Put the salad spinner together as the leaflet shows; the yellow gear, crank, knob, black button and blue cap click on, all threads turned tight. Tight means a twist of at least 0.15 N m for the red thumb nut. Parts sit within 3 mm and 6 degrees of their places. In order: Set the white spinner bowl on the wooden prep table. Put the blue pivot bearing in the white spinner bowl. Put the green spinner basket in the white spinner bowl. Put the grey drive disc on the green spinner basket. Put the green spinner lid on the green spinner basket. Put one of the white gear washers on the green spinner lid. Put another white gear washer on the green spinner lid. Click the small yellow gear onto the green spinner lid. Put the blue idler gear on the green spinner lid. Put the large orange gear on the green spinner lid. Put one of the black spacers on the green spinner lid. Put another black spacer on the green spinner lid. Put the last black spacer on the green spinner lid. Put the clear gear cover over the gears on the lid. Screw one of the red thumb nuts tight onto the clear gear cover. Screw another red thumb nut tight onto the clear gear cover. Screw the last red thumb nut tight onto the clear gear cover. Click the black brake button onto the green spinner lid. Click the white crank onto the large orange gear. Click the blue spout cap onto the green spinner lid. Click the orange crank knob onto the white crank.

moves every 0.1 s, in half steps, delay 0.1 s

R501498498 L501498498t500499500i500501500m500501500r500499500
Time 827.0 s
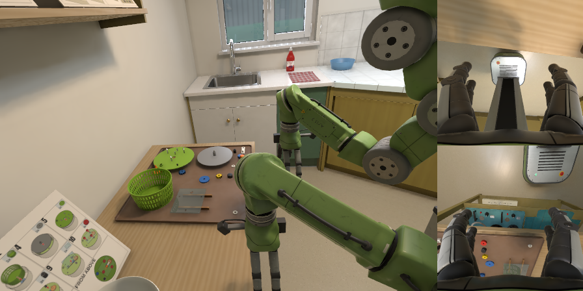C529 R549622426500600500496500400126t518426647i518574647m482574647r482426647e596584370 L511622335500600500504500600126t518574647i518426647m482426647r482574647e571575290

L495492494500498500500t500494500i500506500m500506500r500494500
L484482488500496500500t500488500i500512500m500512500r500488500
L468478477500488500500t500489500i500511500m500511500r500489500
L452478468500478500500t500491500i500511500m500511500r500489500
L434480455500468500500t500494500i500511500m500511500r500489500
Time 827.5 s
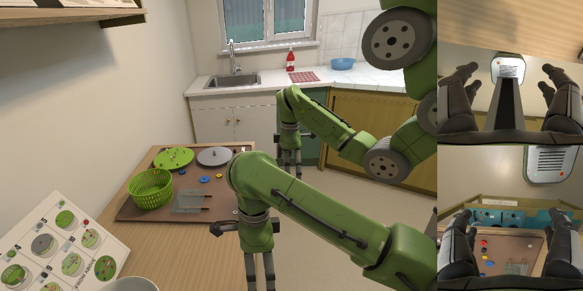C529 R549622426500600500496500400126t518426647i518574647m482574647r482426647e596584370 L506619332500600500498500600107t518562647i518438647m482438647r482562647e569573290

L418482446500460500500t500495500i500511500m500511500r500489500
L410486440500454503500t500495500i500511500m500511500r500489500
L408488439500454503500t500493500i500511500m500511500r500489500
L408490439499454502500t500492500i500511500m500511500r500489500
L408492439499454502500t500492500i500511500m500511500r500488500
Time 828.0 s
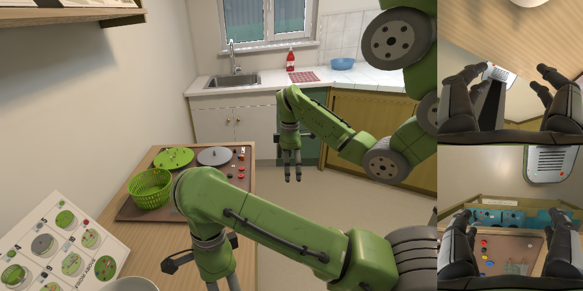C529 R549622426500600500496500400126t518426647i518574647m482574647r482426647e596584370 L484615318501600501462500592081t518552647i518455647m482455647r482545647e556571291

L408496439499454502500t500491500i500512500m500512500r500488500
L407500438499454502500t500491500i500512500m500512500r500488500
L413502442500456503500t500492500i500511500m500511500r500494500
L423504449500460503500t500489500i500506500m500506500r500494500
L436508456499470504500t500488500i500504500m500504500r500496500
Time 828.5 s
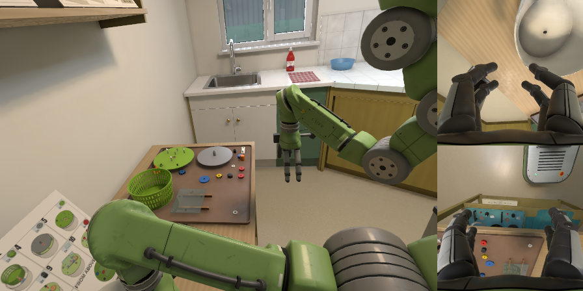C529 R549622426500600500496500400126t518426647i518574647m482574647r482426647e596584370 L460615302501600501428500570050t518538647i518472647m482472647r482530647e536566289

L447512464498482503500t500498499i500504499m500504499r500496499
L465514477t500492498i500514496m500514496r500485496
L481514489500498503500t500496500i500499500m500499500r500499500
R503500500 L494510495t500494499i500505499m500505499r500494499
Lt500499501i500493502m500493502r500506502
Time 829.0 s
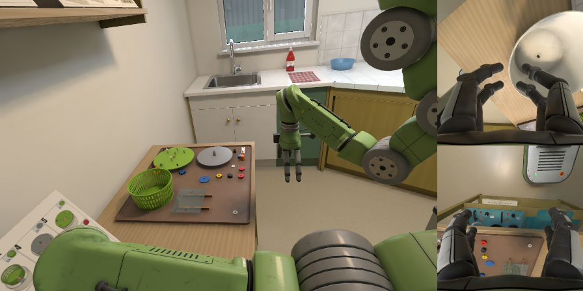C529 R549622426500600500496500400126t518426647i518574647m482574647r482426647e596584370 L450619295501600500421500561031t518526646i518479646m482479646r482521646e526563286

hold
Li500495501m500495501r500505501
hold
hold
hold
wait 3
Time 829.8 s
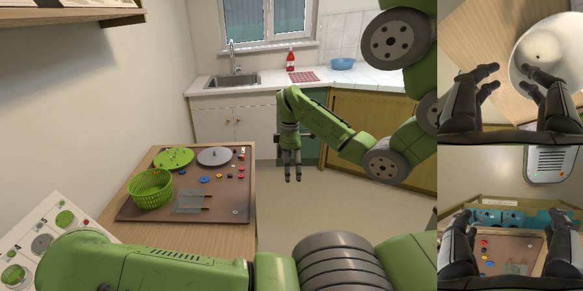C529 R549622426500600500496500400126t518426647i518574647m482574647r482426647e596584370 L450619295500600500421500561036t518526647i518474647m482474647r482526647e526563286

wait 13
L504498498
hold
hold
L503500500
L501512498
L500528497
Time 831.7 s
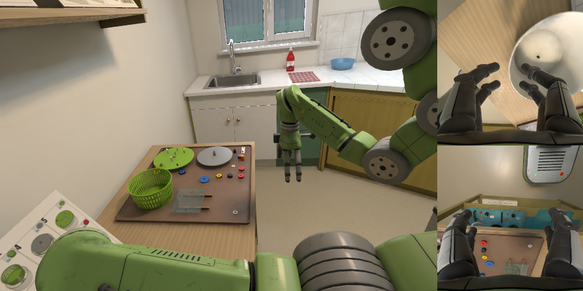C529 R549622426500600500496500400126t518426647i518574647m482574647r482426647e596584370 L450619295500600500421500561036t518526647i518474647m482474647r482526647e526563286

L498544496
L500552497
L501544498
L501530498
L501512498
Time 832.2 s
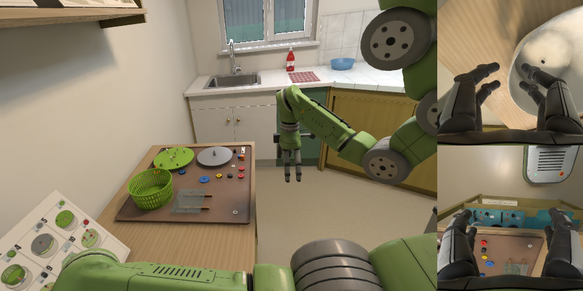C529 R549622426500600500496500400126t518426647i518574647m482574647r482426647e596584370 L449630295500600500421500561036t518526647i518474647m482474647r482526647e526566286

hold
hold
L503498500t500497500i500503500m500503500r500497500
Lt500494500i500505500m500505500r500495500
Li500505500m500505500r500495500
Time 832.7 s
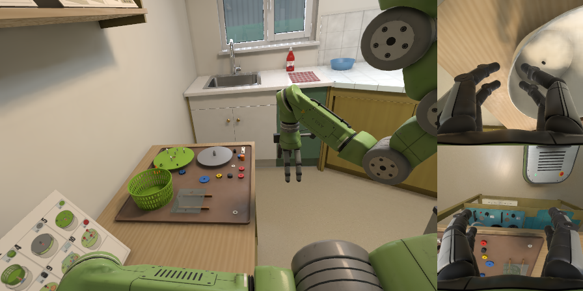C529 R549622426500600500496500400126t518426647i518574647m482574647r482426647e596584370 L449631295500600500421500561033t518524647i518475647m482475647r482525647e526567286

Lt500494500i500505500m500505500r500495500
Lt500495500i500505500m500505500r500495500
Lt500495500i500505500m500505500r500495500
Lt500495500i500505500m500505500r500495500
Lt500495500i500505500m500505500r500495500
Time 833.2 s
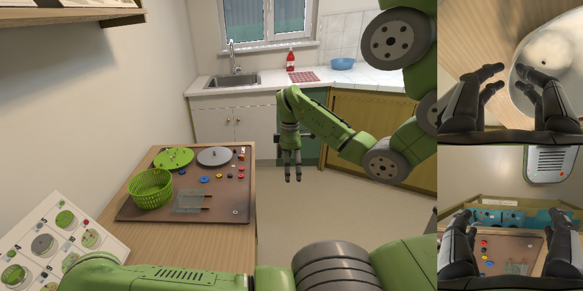C529 R549622426500600500496500400126t518426647i518574647m482574647r482426647e596584370 L449631295500600500421500561016t518515647i518483647m482483647r482517647e526567286

Lt500495500i500505500m500505500r500495500
Lt500495500i500505500m500505500r500494500
Lt500499500i500506500m500506500r500494500
Li500506500m500506500r500494500
Li500506500m500506500r500494500
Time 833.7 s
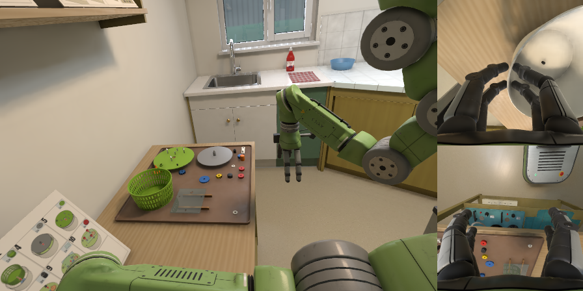C529 R549622426500600500496500400126t518426647i518574647m482574647r482426647e596584370 L449631295500600500421500561004t518511647i518491647m482491647r482509647e526567286

Lt500492497i500508496m500508496r500491496
Lt500481490i500522486m500523486r500476485
Lt500472483i500535474m500536474r500463472
Lt500471481i500538471m500539470r500461470
L503494500t500472482
L503482500r500462472
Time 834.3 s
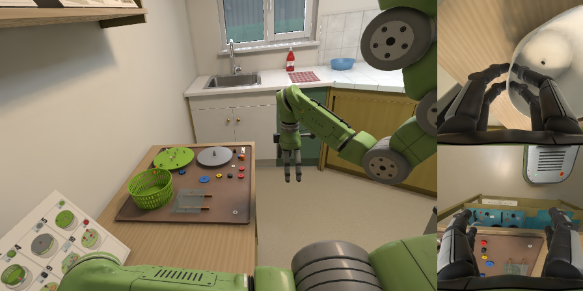C529 R549622426500600500496500400126t518426647i518574647m482574647r482426647e596584370 L449632295500600500421500561000t518507645i518494645m482493646r482506645e526567286

L503466500
L501444498t501473483
L502426504
L506426526
L512438555i500536473m500537473r500461470
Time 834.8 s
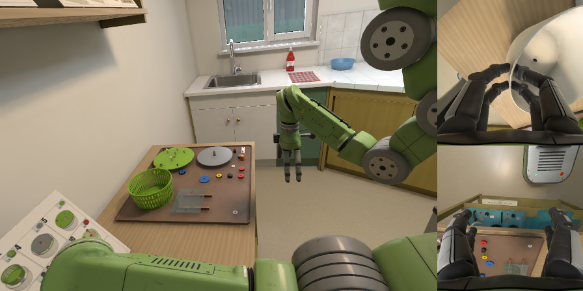C529 R549622426500600500496500400126t518426647i518574647m482574647r482426647e596584370 L449621295500600500421500561000t518507645i518495645m482495645r482507646e526564286

L514458579
L516474591
L517484596
L518488594
L518492594
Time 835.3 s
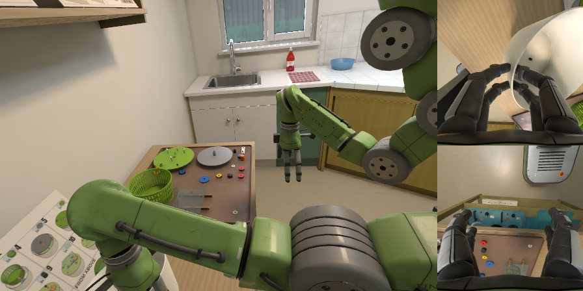C529 R549622426500600500496500400126t518426647i518574647m482574647r482426647e596584370 L452612314500600499421500561000t518508646i518495645m482495645r482507646e526560295

L519494593
L519496593m500535474r500460468
L518498594502502501500
L517502593
L516506588502500501500
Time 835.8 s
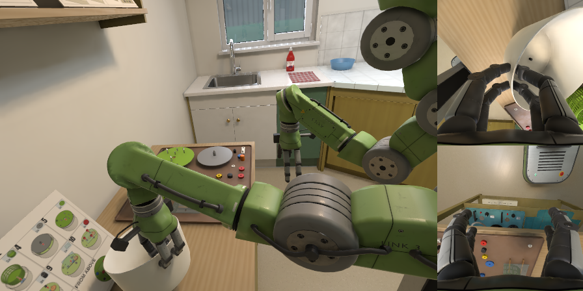C529 R549622426500600500496500400126t518426647i518574647m482574647r482426647e596584370 L456612339501600499421501561000t518508646i518495645m482495645r482507646e526557307

L514508569
L511508547
L509508526
L506512516
L503524510
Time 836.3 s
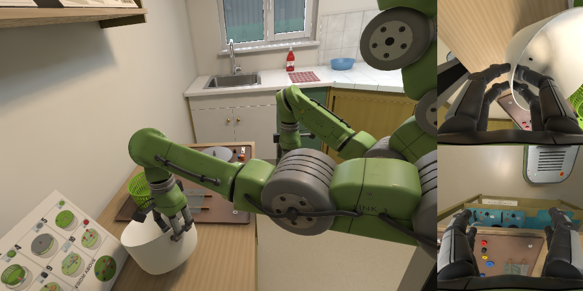C529 R549622427500600500496500400126t518426647i518574647m482574647r482426647e596584370 L459614356501600499421502561000t518508646i518495645m482495645r482507646e524554316

L503542502
L503554500
L501560498
L501552498
L500536497
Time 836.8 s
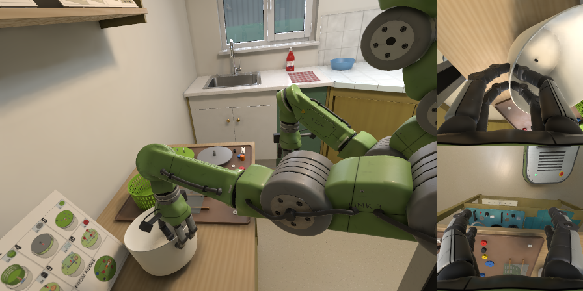C529 R549622426500600500496500400126t518426647i518574647m482574647r482426647e596584370 L459626358501600499421501561000t518507646i518495645m482494645r482506646e524555317

L501518498
L502506497
hold
hold
Lt500486493i500520489m500521489r500478488
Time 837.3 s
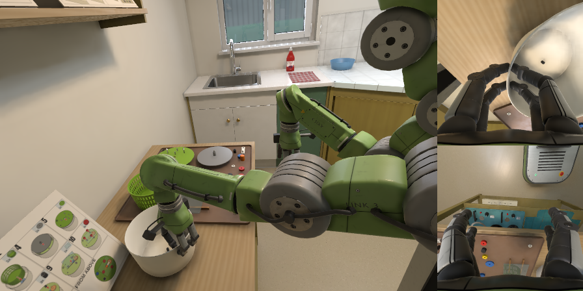C529 R549622426500600500496500400126t518426647i518574647m482574647r482426647e596584370 L459631358500600500421500561000t518507645i518494645m482494645r482506645e524556317

Lt500499500i500501500m500501500r500499500
Lt500501500i500499500m500499500r500501500
Lt500502500r500501500
Lt500502499i500500499m500500499r500501499
Lt500502499i500499499m500499499r500502499
Lt500509501i500491500m500491500r500511500
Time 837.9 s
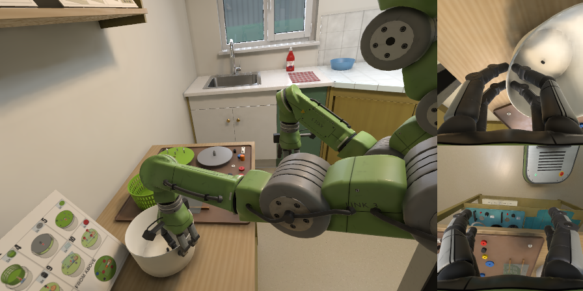C529 R549622426500600500496500400126t518426647i518574647m482574647r482426647e596584370 L459631358500600500421500561003t518510645i518491646m482490646r482508646e524556317

Lt500510501i500486500m500487500r500512501
Lt500508501r500510501
L502500497i500494501m500495501
Li500499501
Lt500501500
